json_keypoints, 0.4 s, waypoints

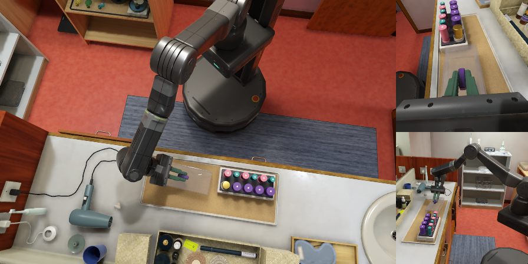R 598 319 87, -46 65 -60, 82 58 0, 13. Camera 621 437 1073, -18 -21 -96, -74 67 0
{"arm": {"points": [653.5, 240.5, 159.1, 584.8, 309.6, 87.2, 611.7, 328.5, 87.2]}}

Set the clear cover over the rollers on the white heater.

{"arm": {"points": [646.6, 247.7, 225.3, 579.5, 318.0, 153.3, 603.2, 334.7, 153.4]}}
